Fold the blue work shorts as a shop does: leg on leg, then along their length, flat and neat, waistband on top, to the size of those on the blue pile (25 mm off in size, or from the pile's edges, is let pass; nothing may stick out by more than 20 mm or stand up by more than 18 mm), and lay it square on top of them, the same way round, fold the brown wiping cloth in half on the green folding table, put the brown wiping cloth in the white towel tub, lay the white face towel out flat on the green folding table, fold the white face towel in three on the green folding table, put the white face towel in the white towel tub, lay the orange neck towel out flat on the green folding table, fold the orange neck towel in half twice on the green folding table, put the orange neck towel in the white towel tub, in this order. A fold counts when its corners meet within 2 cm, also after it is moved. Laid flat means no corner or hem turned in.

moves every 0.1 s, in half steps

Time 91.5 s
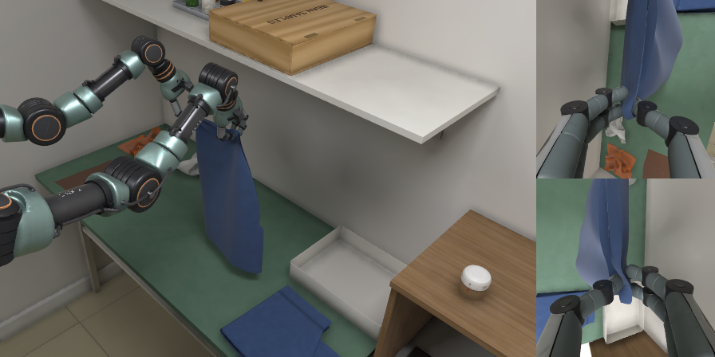C535 R484676556513586548558454567002t500489644i512508647m488509646e434656466 L456676581547586520442547434000t500509645i512495647m488492646e369654523

hold
hold
hold
hold
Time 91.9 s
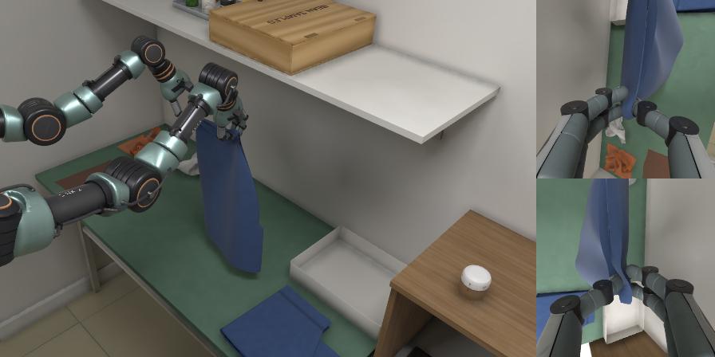C535 R484676556513586548558454567002t500489644i512508647m488509646e434656466 L456676581547586520442547434000t500509645i512495647m488492646e369654523

hold
hold
hold
hold
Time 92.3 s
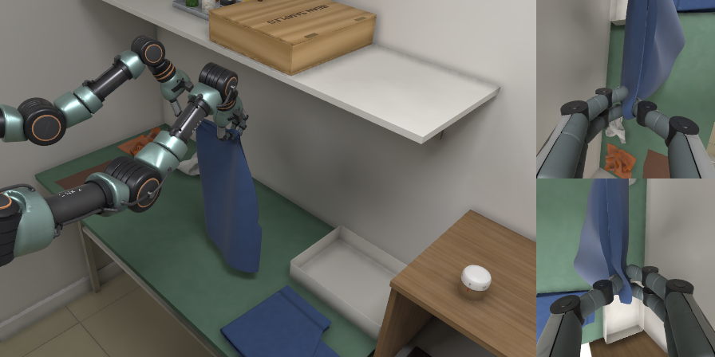C535 R484676556513586548558454567002t500489644i512508647m488509646e434656466 L456676581547586520442547434000t500509645i512495647m488492646e369654523

hold
hold
hold
hold
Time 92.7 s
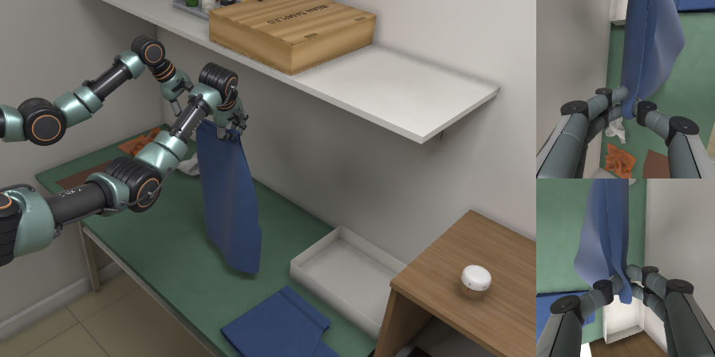C535 R484676556513586548558454567002t500489644i512508647m488509646e434656466 L456676581547586520442547434000t500509645i512495647m488492646e369654523

hold
hold
hold
hold
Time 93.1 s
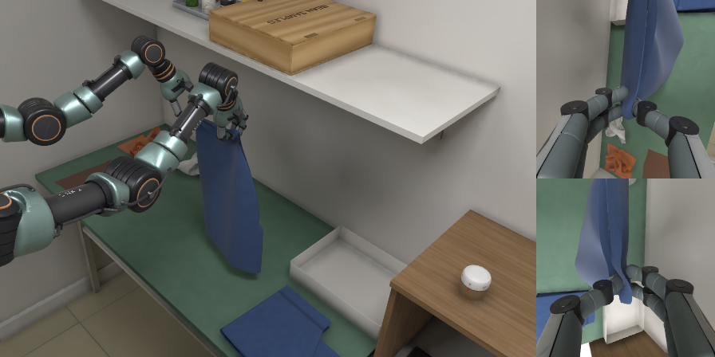C535 R484676556513586548558454567002t500489644i512508647m488509646e434656466 L456676581547586520442547434000t500509645i512495647m488492646e369654523

hold
hold
hold
hold
